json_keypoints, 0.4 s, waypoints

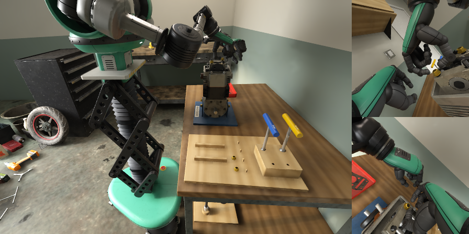R 458 126 1051, 3 2 -100, 99 15 3, 11, tips 17 28 106, 17 66 108, 7 43 74, -10 40 66, -22 40 58. L 536 156 1043, 30 -50 -81, -37 72 -59, 7, tips 15 -32 124, 15 -62 125, 6 -44 74, -10 -40 66, -22 -39 60. Base. Camera 313 -736 1242, -11 85 -51, 99 9 -6
{"right": {"points": [453.8, 122.9, 1171.1, 442.1, 123.4, 1050.6, 473.0, 128.2, 1051.7], "thumb": [17.3, 28.1, 106.3], "index": [17.4, 65.7, 107.8], "middle": [6.7, 43.2, 74.4], "ring": [-9.5, 40.4, 66.0], "little": [-21.9, 39.7, 58.5]}, "left": {"points": [499.5, 216.9, 1140.3, 531.2, 165.9, 1035.6, 541.1, 146.9, 1051.2], "thumb": [14.8, -31.6, 124.3], "index": [15.3, -62.4, 125.3], "middle": [6.2, -43.8, 74.0], "ring": [-9.6, -40.0, 65.7], "little": [-21.7, -39.1, 59.6]}, "base": [0.0, 0.0, 0.000]}

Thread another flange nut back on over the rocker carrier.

{"right": {"points": [453.2, 122.9, 1193.8, 441.6, 123.5, 1073.4, 472.3, 128.2, 1074.4], "thumb": [17.2, 28.3, 106.4], "index": [17.0, 65.5, 107.8], "middle": [6.7, 43.2, 74.6], "ring": [-9.5, 40.4, 66.2], "little": [-21.3, 39.3, 59.3]}, "left": {"points": [499.5, 216.9, 1140.4, 531.0, 166.0, 1035.5, 541.1, 146.7, 1051.4], "thumb": [14.8, -31.7, 124.5], "index": [15.1, -62.2, 125.4], "middle": [6.4, -43.7, 73.2], "ring": [-10.1, -40.1, 65.7], "little": [-21.6, -39.1, 59.7]}}
